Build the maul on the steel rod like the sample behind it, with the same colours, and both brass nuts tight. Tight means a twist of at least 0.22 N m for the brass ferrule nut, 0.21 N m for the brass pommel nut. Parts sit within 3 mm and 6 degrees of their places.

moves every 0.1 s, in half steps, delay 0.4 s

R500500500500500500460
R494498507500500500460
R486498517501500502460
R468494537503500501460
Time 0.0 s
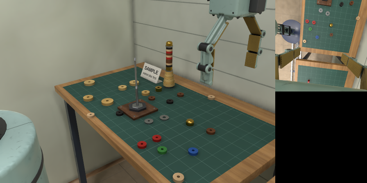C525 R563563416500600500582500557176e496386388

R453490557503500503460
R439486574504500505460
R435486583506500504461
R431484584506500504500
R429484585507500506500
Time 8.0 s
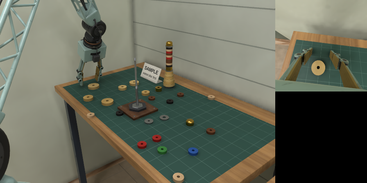C525 R431626578476591535583500556084e435464469

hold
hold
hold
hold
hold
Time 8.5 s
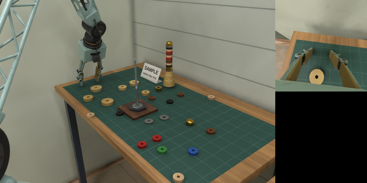C525 R431626578476591535583500556061e435464469

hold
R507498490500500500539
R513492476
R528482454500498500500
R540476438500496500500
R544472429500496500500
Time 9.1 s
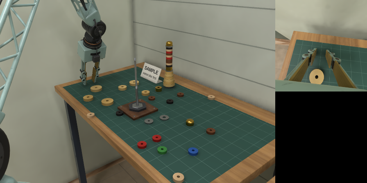C525 R431626578476591535583500556045e435464469

R541474431498496501500
R531482448
R519490469
R507496486
hold
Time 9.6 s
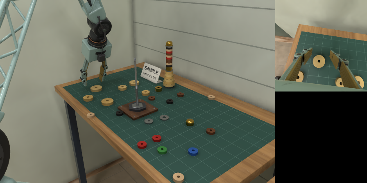C525 R441620562475590536581499558084e441454457

R500504500497498499500
hold
hold
R500510500
R500522500
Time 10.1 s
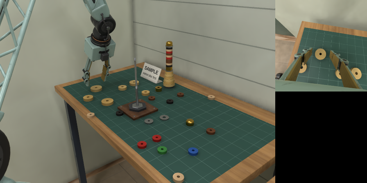C525 R443618557475590534581500559084e443452455

R500532500
R499532498
R500524500
R500514500
R502506499
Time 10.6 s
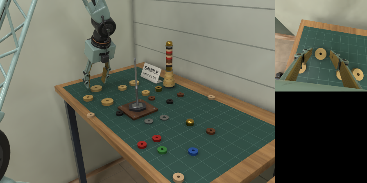C525 R443623557475591534580500560084e443455457

hold
R500500500
R498500501500500500467
R500500500
hold
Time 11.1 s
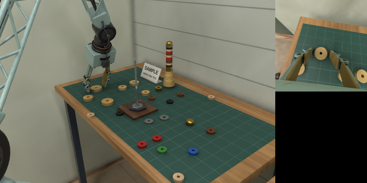C525 R444627557475591534580500559084e444457459

hold
hold
hold
hold
hold
R500484500500500500504
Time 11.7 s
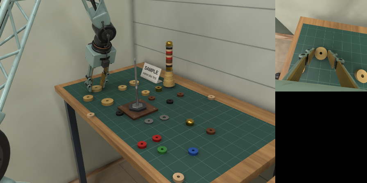C525 R444627557475591534580500559059e444457459

R501466497500502500500
R508438490
R518420481500502500500
R533410463498502501500
R546416451498504501500
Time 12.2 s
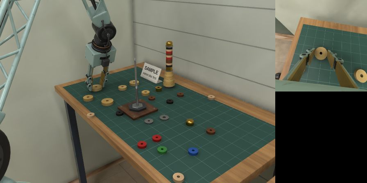C525 R444621557475591534581500559058e443455457

R551420444
R552420441498502501500
R554420440497502499500
R555420442497502499500
R555420442497502499500
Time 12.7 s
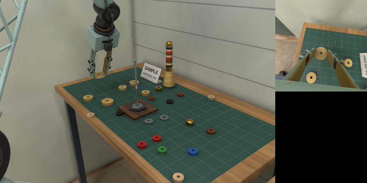C525 R453600546476590536582499557058e444441438

R555422442496504500500
R553422443
R553422443497502499500
R553420443498502501500
R555420442498502501500
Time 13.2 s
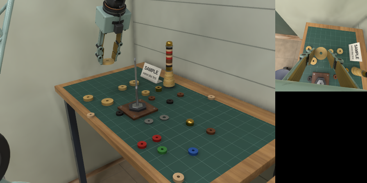C525 R468578530477590537584499554058e445429416

R559430438497502499500
R563442431497504499500
R565462431
R564482433497502499500
R549498449
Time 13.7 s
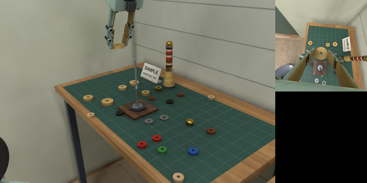C525 R483557514478590537586500552058e443422398

R531504466497502499500
R514506487
R505504496
hold
hold
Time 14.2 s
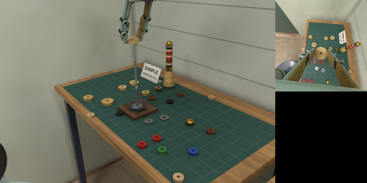C525 R497552498479590538587500550058e445420389

R501512502
R500528500
R500546500
R502552499
R502546499
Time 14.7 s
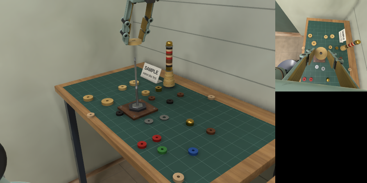C525 R497553498479591537587500550058e445420390

R500532500
R500524500
R500528500
R499546498
R499566498
